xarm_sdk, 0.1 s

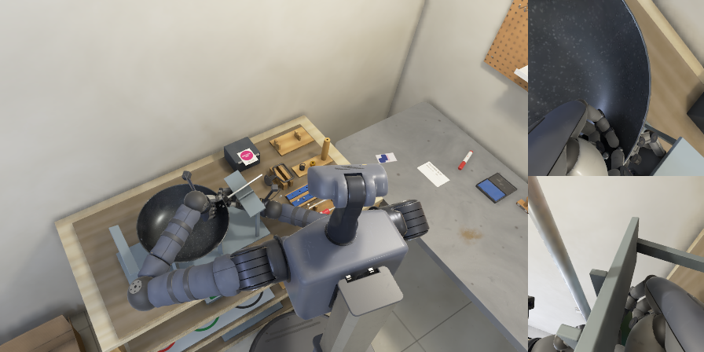R 496 212 178, -27 87 42, 95 31 -4, 0, tips 18 36 107, 19 53 107, 7 45 63, -10 43 56, -22 42 51. L 489 215 179, 33 -80 -50, -24 -58 78, 0, tips 19 -35 106, 19 -55 107, 6 -44 67, -10 -41 60, -22 -41 54. Base. Camera -417 386 1478, 58 -22 -78, -33 -94 2
right.set_servo_cartesian([495.6, 211.9, 178.2, -5.6, -65.0, -66.6])
right.set_gripper_position(0)
right.move_thumb(17.6, 35.8, 106.7)
right.move_index(19.0, 53.0, 107.5)
right.move_middle(6.7, 45.3, 63.0)
right.move_ring(-10.3, 43.2, 55.8)
right.move_little(-21.9, 42.0, 51.2)
left.set_servo_cartesian([489.1, 214.6, 178.6, 122.7, -22.4, 8.4])
left.set_gripper_position(0)
left.move_thumb(18.6, -34.9, 106.2)
left.move_index(19.0, -54.9, 106.8)
left.move_middle(6.3, -43.7, 67.2)
left.move_ring(-9.9, -40.8, 60.1)
left.move_little(-21.8, -40.5, 54.3)
base.move(0.0, 0.0, 0.0)

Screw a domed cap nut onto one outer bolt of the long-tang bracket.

right.set_servo_cartesian([495.4, 212.3, 178.5, -5.7, -65.1, -66.6])
right.set_gripper_position(2)
right.move_thumb(19.1, 40.1, 104.2)
right.move_index(19.7, 49.1, 105.4)
right.move_middle(6.7, 44.8, 63.1)
right.move_ring(-10.4, 43.5, 55.4)
right.move_little(-21.4, 41.7, 51.8)
left.set_servo_cartesian([487.9, 214.6, 180.3, 120.5, 0.7, 21.0])
left.set_gripper_position(35)
left.move_thumb(18.1, -31.6, 106.3)
left.move_index(18.0, -57.9, 106.9)
left.move_middle(6.2, -43.7, 67.2)
left.move_ring(-10.0, -40.8, 60.7)
left.move_little(-21.4, -40.5, 54.9)
